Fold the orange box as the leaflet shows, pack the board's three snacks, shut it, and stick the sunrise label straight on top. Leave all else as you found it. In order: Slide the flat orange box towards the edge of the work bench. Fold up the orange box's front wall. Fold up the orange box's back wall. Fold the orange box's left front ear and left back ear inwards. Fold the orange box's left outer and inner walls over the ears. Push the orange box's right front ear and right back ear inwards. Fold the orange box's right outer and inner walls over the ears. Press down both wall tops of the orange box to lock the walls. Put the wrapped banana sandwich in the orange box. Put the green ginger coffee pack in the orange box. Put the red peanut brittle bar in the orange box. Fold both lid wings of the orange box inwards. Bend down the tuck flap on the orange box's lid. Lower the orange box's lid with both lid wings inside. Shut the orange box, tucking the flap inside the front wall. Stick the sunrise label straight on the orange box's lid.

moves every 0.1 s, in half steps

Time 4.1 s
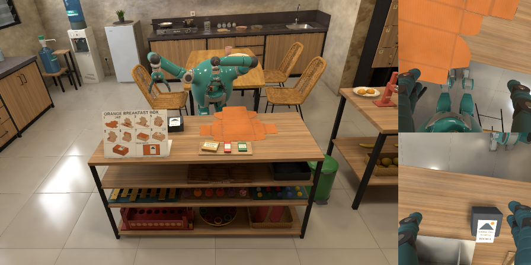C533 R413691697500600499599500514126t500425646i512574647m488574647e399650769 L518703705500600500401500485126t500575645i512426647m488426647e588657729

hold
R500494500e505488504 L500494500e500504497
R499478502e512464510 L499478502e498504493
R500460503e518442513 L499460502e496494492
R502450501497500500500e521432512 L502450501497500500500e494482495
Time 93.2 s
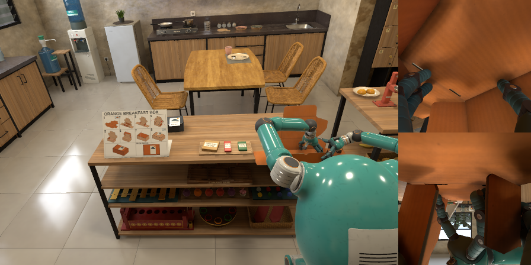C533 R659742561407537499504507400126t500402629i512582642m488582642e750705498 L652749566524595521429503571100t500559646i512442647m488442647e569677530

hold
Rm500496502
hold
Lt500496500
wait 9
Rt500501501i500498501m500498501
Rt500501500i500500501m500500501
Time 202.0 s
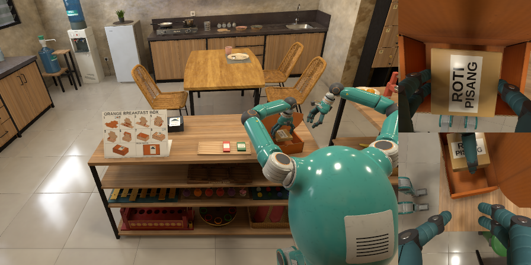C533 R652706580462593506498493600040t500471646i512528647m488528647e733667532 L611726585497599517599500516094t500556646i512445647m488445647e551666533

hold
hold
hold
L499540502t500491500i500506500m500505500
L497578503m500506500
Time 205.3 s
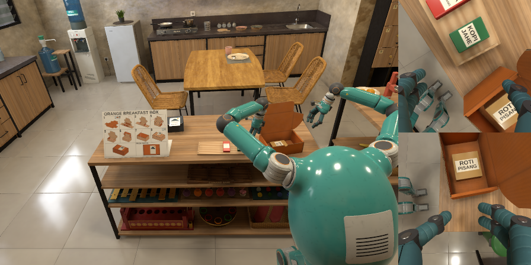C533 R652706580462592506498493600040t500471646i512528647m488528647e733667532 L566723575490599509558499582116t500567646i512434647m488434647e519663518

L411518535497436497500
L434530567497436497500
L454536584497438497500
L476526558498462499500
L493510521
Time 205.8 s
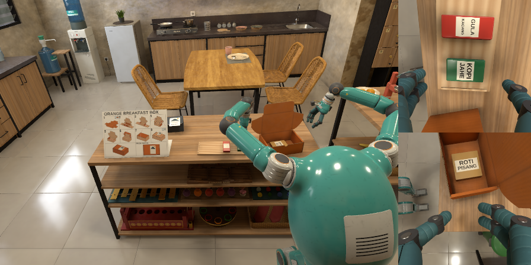C533 R652706580462593506498493600040t500471646i512528647m488528647e733667532 L549730590490600500507501600116t500567646i512434647m488434647e523669522

L500500503502500501500
hold
hold
hold
hold
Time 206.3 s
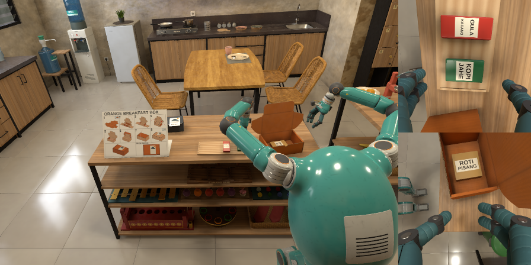C533 R652706580462593506498493600040t500471646i512528647m488528647e733667532 L550730590490599501507500600116t500567646i512434647m488434647e524669522

L499532502t500497500i500502500m500501500
L499564504t500494501i500504501m500504501
L499566504t500498500i500501500m500501500
L500548503t500497501i500502501m500503501
L501538498t500500499i500502499m500502499e502508501
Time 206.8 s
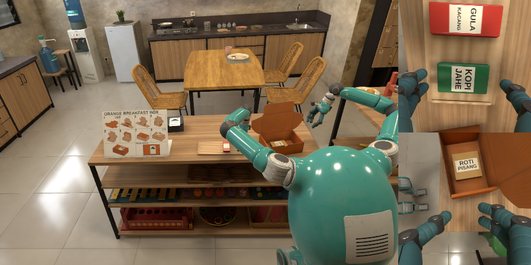C533 R652706580462593506498493600040t500471646i512528647m488528647e733667532 L549743590490599501507500600110t500563646i512436647m488437647e524675523

L501532498t500498499i500504499m500504499e502506501
L500518500t500498499e500506500
Lt500501500i500501500m500501500e498504499
Lt500496501i500503501m500503501
L500500500t500498500i500504500m500504500
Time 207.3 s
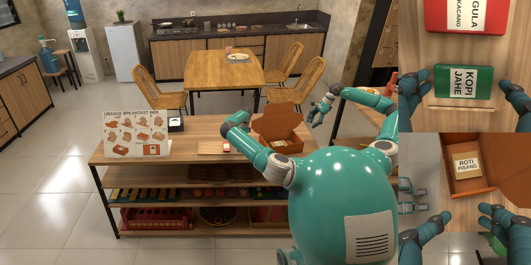C533 R652706580462593506498493600040t500471646i512528647m488528647e733667532 L549746590490599501507500600103t500561646i512441647m488441647e524676523

Lt500490500i500512500m500512500
Lt500490500i500511500m500511500
Lt500491500i500505500m500505500
Lt500498500
Lt500502500i500503500m500503500
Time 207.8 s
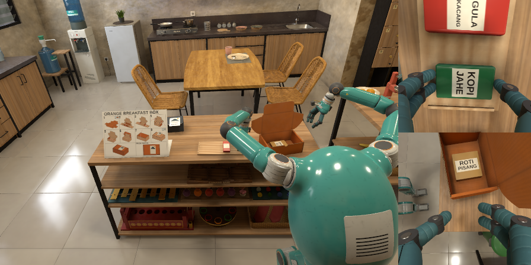C533 R652706580462593506498493600040t500471646i512528647m488528647e733667532 L549746590490599501507500600088t500553646i512448647m488449647e524676523

Lt500499500i500506500m500507500
Lt500495501i500508500m500508500
Li500506500m500506500
Lt500489500i500509500m500509500
hold
Lt500489500
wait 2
L505450494500506500500
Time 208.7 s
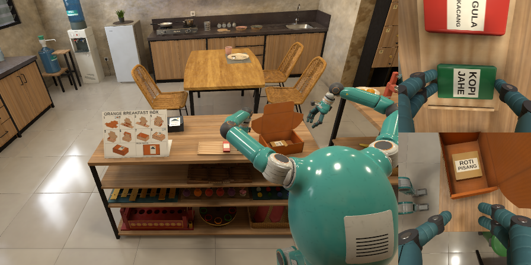C533 R652706580462593506498493600040t500471646i512528647m488528647e733667532 L549746590490599501507500600085t500554646i512452647m488452647e524676523

L513404487500514500500
L524394478500524500500
L534418466499530502500
L552452450500542500500
L568482440500554500500
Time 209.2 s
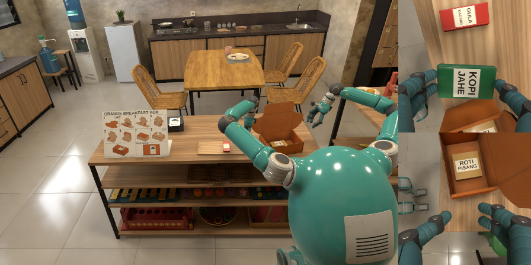C533 R652706580462592506498493600040t500471646i512528647m488528647e733667532 L558725582490599504532500595085t500554646i512452647m488452647e521665519

L582498446500560500500
L595500464500562500500
L604504490498562499500
L609504510497560500500e565504541
L613504521500558500500e581500544
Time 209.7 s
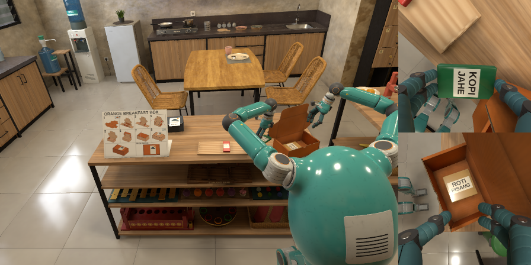C533 R652706580462593506498493600040t500471646i512528647m488528647e733667532 L581725575493599508575500566085t500554646i512452647m488452647e529665525

L615504525500560500500
L615504528501560498500
L606508526501556498500
L567502517501534498500
hold
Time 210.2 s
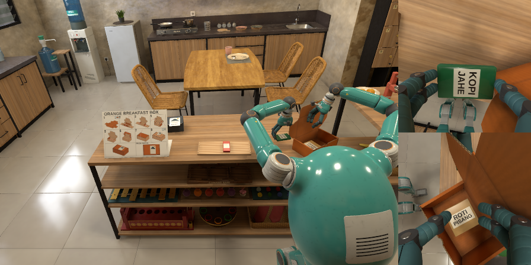C533 R652706580462593506498493600040t500471646i512528647m488528647e733667532 L611726582498599510599500517085t500554646i512452647m488452647e551667533

hold
hold
L500500500500500500500
hold
R508502494500504500500
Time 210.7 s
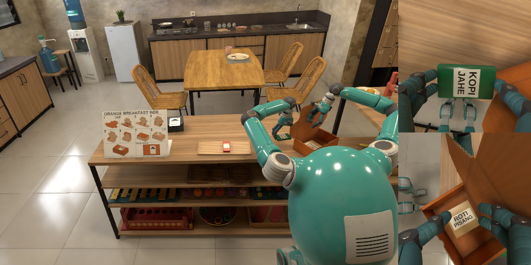C533 R652706580462592506498493600040t500471646i512528647m488528647e733667532 L611726582499599510599500517085t500554646i512452647m488452647e551667533

R522504482497512500500
R536510485497524500500
R547518503496538502500
R553526518493550502500
R555532528490556502500
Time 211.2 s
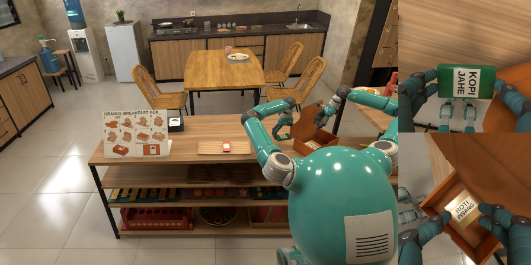C533 R662709579464592513526497597040t500471646i512528647m488528647e741667525 L611726582499599510599500517085t500554646i512452647m488452647e551667533

R556534533492558501500
R556534533492560501500
R557532532493560502500
R557532532493558502500
R557536534493552502500
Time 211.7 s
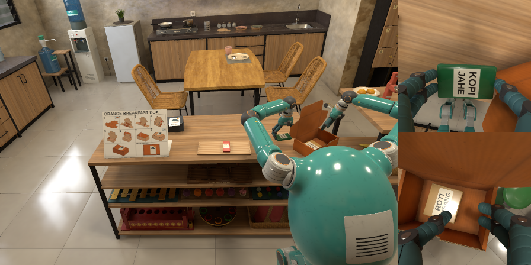C533 R677719589472593523573505568040t500471646i512528647m488528647e745669520 L611726582499599510599500517085t500554646i512452647m488452647e551667533

R559544536494540501500
R547538528497524500500
R523518514
hold
R498500499
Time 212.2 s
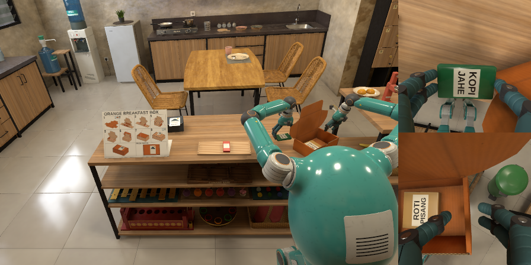C533 R687726595476594526585507552040t500471646i512528647m488528647e746671519 L611726582499599510599500517085t500554646i512452647m488452647e551667533

hold
R500514500501500498500t500502500i500498500m500499500e498494499
R500536500503500497500t500508498i500494499m500495499e499500502
R498552499501500496500t500505500i500495500m500495500e501514506
R498560499501500496500i500495500
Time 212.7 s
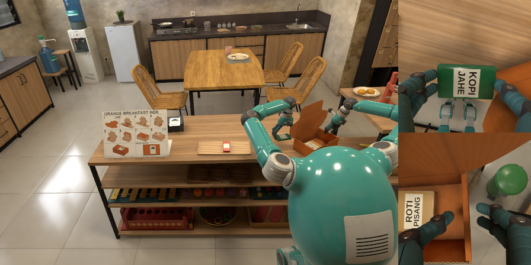C533 R687731594478594527585505552033t500475645i512525646m488526646e746672520 L611726582499599510599500517085t500554646i512452647m488452647e551667533

R500544500503500497500i500499500m500499500
R501520498t500507498i500494499m500495499
Rt500501500i500499500m500498500
R500500500t500499500
Rt500503501i500496501m500497501
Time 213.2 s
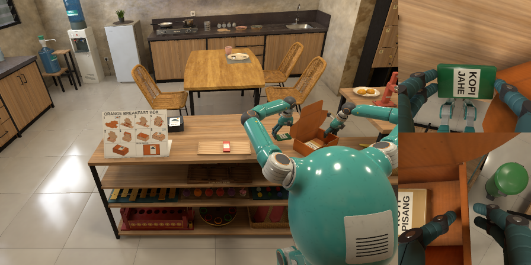C533 R687739594479594528585503552026t500478645i512521646m488522646e746674520 L611726582499599510599500517085t500554646i512452647m488452647e551667533

Rm500496500
Ri500495500m500495500
Rt500505500i500494500m500495500
Rt500505500i500494499m500495500
Rt500505500i500494500m500495500
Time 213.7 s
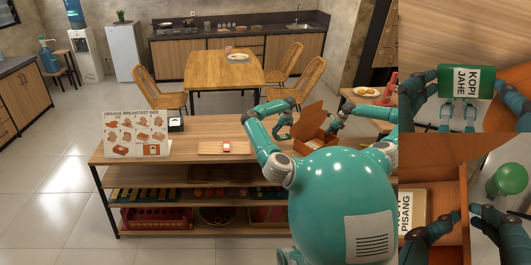C533 R687739594479594528585503552013t500485645i512514647m488516647e746674520 L611726582499599510599500517085t500554646i512452647m488452647e551667533

Rt500505500i500494500m500495500
Rt500505500i500499500m500495500
Rt500501500i500498499m500499500
Rt500506497i500493497m500496498
Rt500511494i500488495m500491496
Rt500516492i500485494m500487494
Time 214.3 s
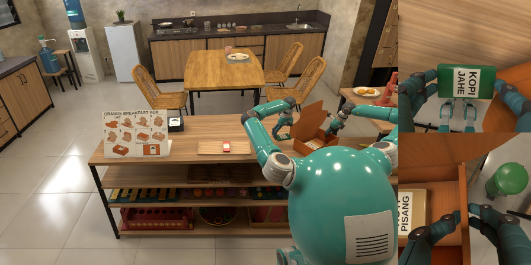C533 R687739594479594528585503552005t500490645i512512647m488512646e746674520 L611726582498599510599500517085t500554646i512452647m488452647e551667533

Rt500514493m500488495
Rt500514493
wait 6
R500496500
hold
hold
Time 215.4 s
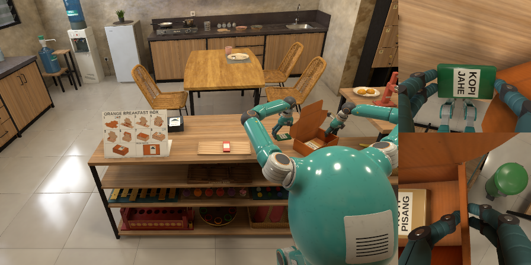C533 R687738594479594528585503552005t500490645i512511647m488512646e746674520 L611726582498599510599500517085t500554646i512452647m488452647e551667533

hold
L461500504
L420500506
R498498499 L402500499
R496496499 L407498490500502500500
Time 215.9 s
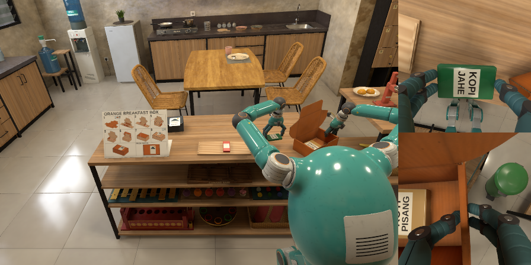C533 R687738594479594528585503552004t500490645i512511647m488511646e746674520 L597726582499599510599500517085t500554646i512452647m488452647e540667530

R486496498500504500500 L410496480
R473498498500508500500 L411494473500504500500
R456500497500512500500 L409496469e425492453
R446500497500514500500 L410498467499504502500e432490451
R441498496500516500500 L410496467e432490444
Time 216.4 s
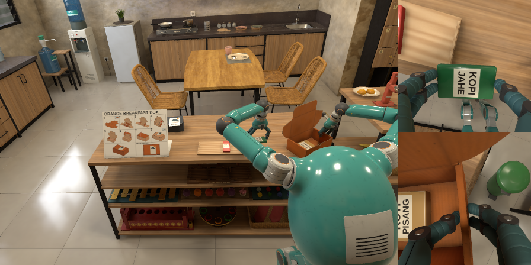C533 R678738594482594529589503545004t500490645i512510647m488512646e742674524 L573725575499599511599500514085t500554646i512452647m488452647e519666518

R441500496500516500500 L416496469500504500500
R440498497500516500500 L450496482
R441502496500516500500 L484502494
R442500498500516500500
R441500496500516500500
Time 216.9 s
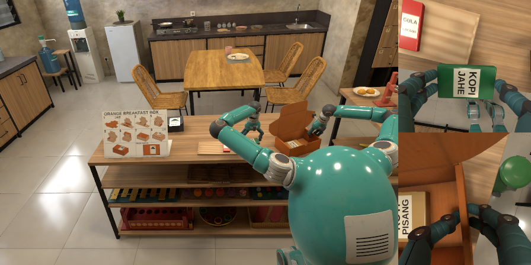C533 R660738593487594532596503529004t500490645i512510647m488512646e733676533 L561725571499599511599500512085t500554646i512452647m488452647e511665511

R437498495500516500500
R437500495500514500500e450500532
R439500496500514500500
R441500496500516500500
R450502495500514500500 L500498500
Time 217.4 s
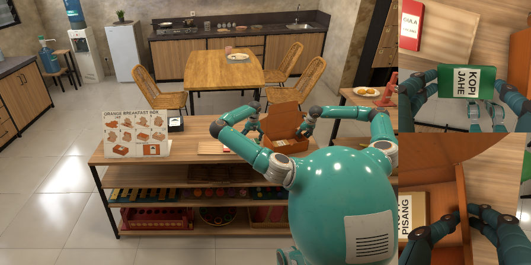C533 R643738591492594533599503515004t500490645i512510647m488512646e719677542 L561725571499599511599500512085t500554646i512452647m488452647e511665511

R461502496500510500500
R478500498
hold
hold
R502500501
hold
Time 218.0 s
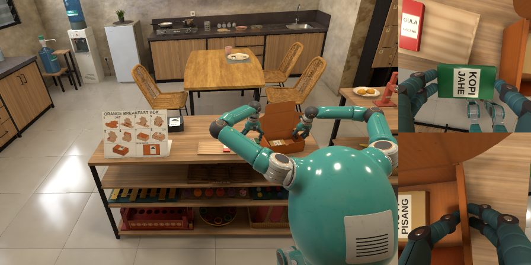C533 R639738591493594534599503512004t500490645i512510647m488512646e714678544 L561725571499599511599500512085t500554646i512452647m488452647e511665511

Rt500508497i500494498m500494498
Rt500499500i500499500m500499500
Rt500498500i500501500m500501500
Rt500497500i500503500m500503500
Rt500497499i500504499m500504499
Rt500492500i500509500m500508500
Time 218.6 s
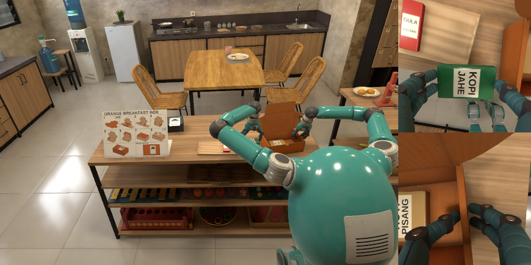C533 R640738591493594534599503512012t500486645i512514647m488515646e714678544 L561725571499599511599500512085t500554646i512452647m488452647e511665511

Rt500488500i500512500m500511500
Rm500509500
Rm500505500
hold
hold
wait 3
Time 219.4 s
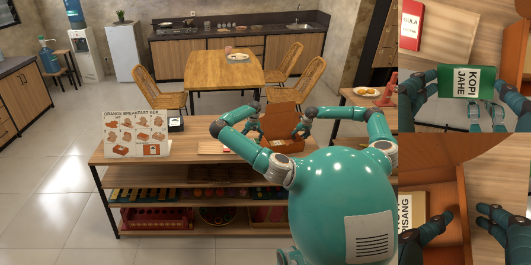C533 R640738591493594534599503512033t500474645i512525647m488524646e714678544 L561725571499599511599500512085t500554646i512452647m488452647e511665511

R498484499t500499500i500501499m500502500
R500452497500496500500
R503430497500490500500i500501500 L523500504
R504428498502484501500t500499500 L561500511500498500500
R510438498502472501500t500499500i500501500 L588500519500496500500
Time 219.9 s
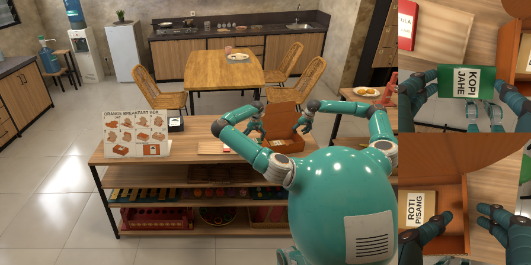C533 R640725590490594534598503519036t500473645i512526647m488526646e716672543 L567725572499599511599500513085t500554646i512452647m488452647e514666514

R520446498503456500500 L598500519500496500500
R525454498504446498500t500499500i500501500m500501500 L598500519e574498551
R525454498504442498500 L597500521500498500500e577496545
R526454500504440498500t500499500i500501500 L595502524500498500500e584498543
R527454505504440498500t500499500m500501500 L593504525
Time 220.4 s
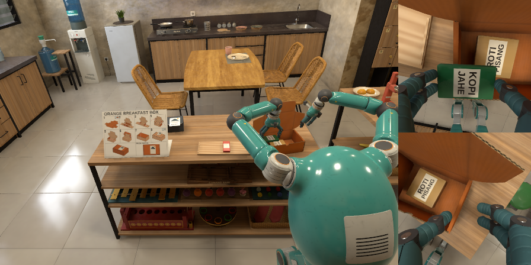C533 R646712590476593529577500563038t500472645i512527646m488527646e725668537 L594725578498599510599500515085t500554646i512452647m488452647e535666528

R527456515504438498500 L594506528
R525456526504438498500e504490495 L592506530
R526456540506440499500 L572504523
R526454553506440499500 L534502510
R525456560504440498500
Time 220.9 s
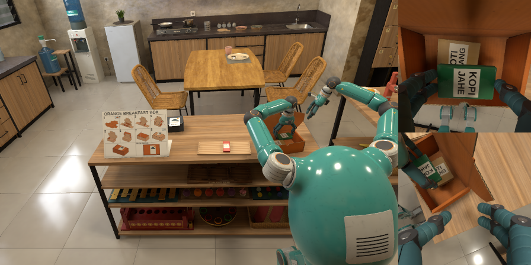C533 R653701597465592517537496593039t500471645i512527646m488528646e724666537 L614726584498599510599500515085t500554646i512452647m488452647e555667534

R523458563504444498500
R521466553506452499500
R513482529504474498500
R505494509
R502500501501500498500
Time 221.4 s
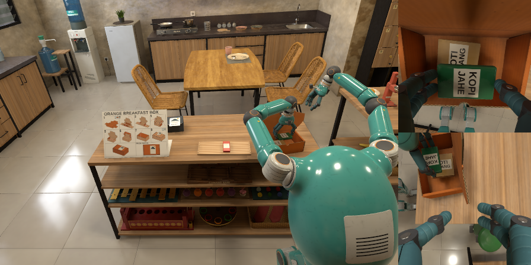C533 R657692609462592505498494600039t500471645i512527646m488528646e712664543 L613726584498599510599500515085t500554646i512452647m488452647e555667534

hold
L499508502
L493538505
L488562508
L489562507
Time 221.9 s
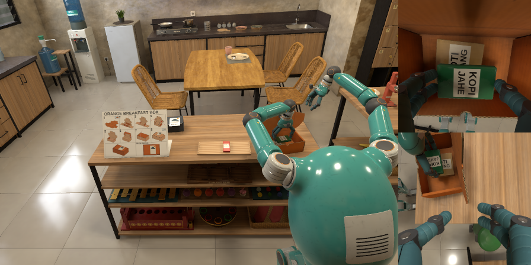C533 R657692609463593506498493600039t500471645i512527646m488528646e712664543 L612732585498599510599500515085t500554646i512452647m488452647e554671534

L495550503
L499536502
L500524500t500493500i500505500m500505500
L500512500t500498500i500501500m500501500
Lt500501500i500499500m500499500
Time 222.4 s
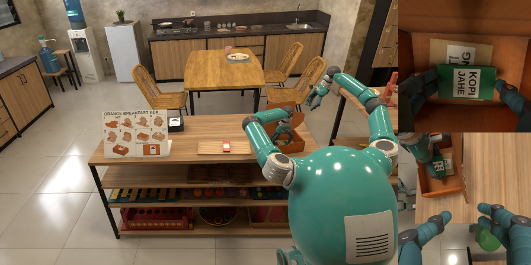C533 R657692609463593506498493600039t500471645i512527646m488528646e712664543 L611743585498599510599500515086t500554645i512452647m488452647e553676535

Lt500502500i500497500m500497500
Lt500503500i500496500m500496500
Lt500505500i500494500m500494500
Lt500504500i500494500m500494500
Lt500501500
Lt500499500
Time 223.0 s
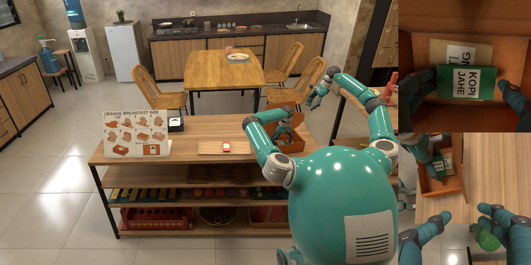C533 R657692609463593506498493600039t500471645i512527646m488528646e712664543 L611743585498599510599500515098t500559645i512444647m488444647e553676535

hold
Lt500499500m500499500
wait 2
L500444497t500501500i500498500m500498500
L494394492500498500500t500504500i500496500m500496500
L467398483500490500500t500512500i500487500m500488500
L434434476500480500500t500512501i500488501m500489501
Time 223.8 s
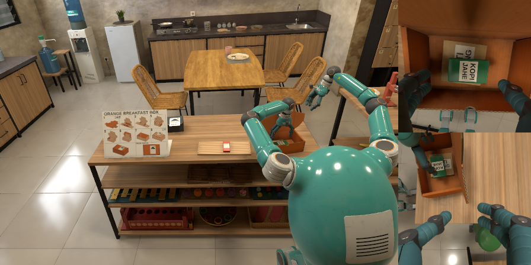C533 R658692609463593506498493600039t500471645i512527646m488528646e712664543 L608726583498599511598500518107t500563646i512439647m488439647e550667533

L401466472500470500500t500509501i500489500m500489500
L382486470498464499500t500505501i500493500m500493500
L375498472497460500500t500504499
L376500477499454502500e414490450
L378506484499446502500t500502499e424494450
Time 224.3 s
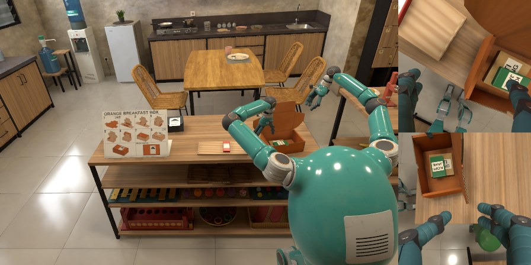C533 R657692609463593506498493600039t500471645i512527646m488528646e712664543 L577722576495599509586500551126t500574646i512426647m488426647e525663521

L379508493500440500500e437498453
L381512503498438499500e448502457
L385512514500436500500
L389520530499438502500
L393520551499440502500
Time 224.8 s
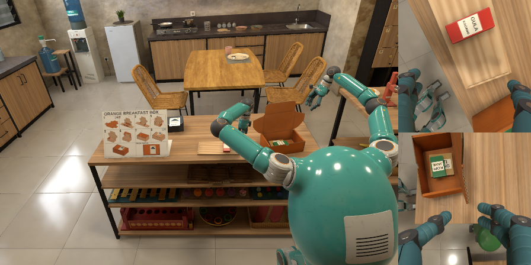C533 R657692609463593506498493600039t500471645i512527646m488528646e712664543 L545725578491599505542499591126t500575645i512426647m488426647e512665512

L398524566499442502500
L407522571500446500500
L442514548502466501500
L480506517
hold
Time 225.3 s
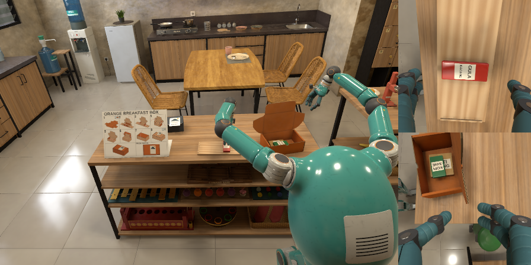C533 R657692609463593506498493600039t500471645i512527646m488528646e712664543 L525730591490600500506500600126t500575645i512426647m488426647e517670518

hold
hold
hold
L503500503
hold
hold
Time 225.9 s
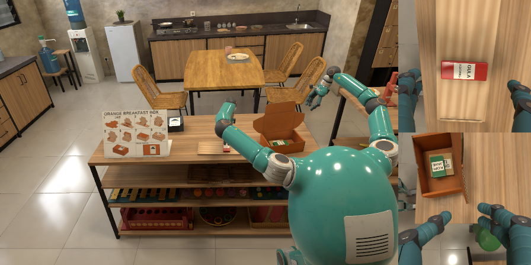C533 R657692609463593506498493600039t500471645i512527646m488528646e712664543 L526730591490599501506500600126t500575645i512426647m488426647e517670518

hold
L499532502
L500564503t500498501i500501500m500501500
L500566500t500495502i500503501m500503501
L500548500t500496500i500503500m500503500
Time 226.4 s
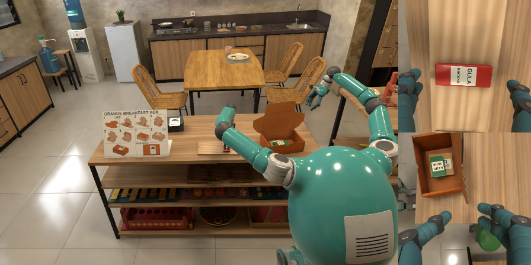C533 R657692609463593506498493600039t500471645i512527646m488528646e712664543 L526740592489599501506500600126t500573646i512427647m488427647e517674518

L500538500t500496499i500504499m500504499
L500532500t500498499i500503499m500503499
L500520500t500499500i500501500m500501500
L500506500t500494502i500504501m500503501
Lt500501500i500501500m500500499
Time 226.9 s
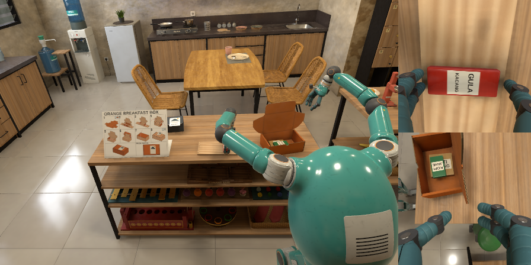C533 R657692609463593506498493600039t500471645i512527646m488528646e712664543 L526747592489599501506500600120t500569646i512431647m488431647e517678519

Lt500498500i500503500m500503500
Lt500491499i500510499m500510499
Li500511499m500511500
Lt500494500i500502500m500502500
Lt500500501i500499501m500500501
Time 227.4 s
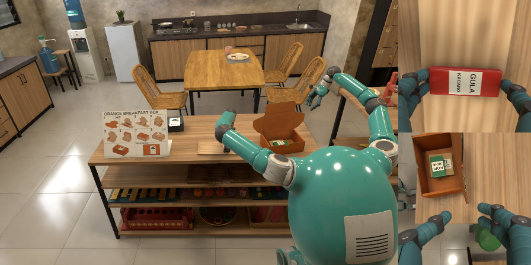C533 R657692609463593506498493600039t500471645i512527646m488528646e712664543 L526746592489599501507500600107t500563645i512439646m488439646e517678519

Lt500495502i500502502m500503502
Lt500494502i500506502m500507502
hold
Lt500492501i500507501m500507501
hold
Li500506500
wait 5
L498502499
hold
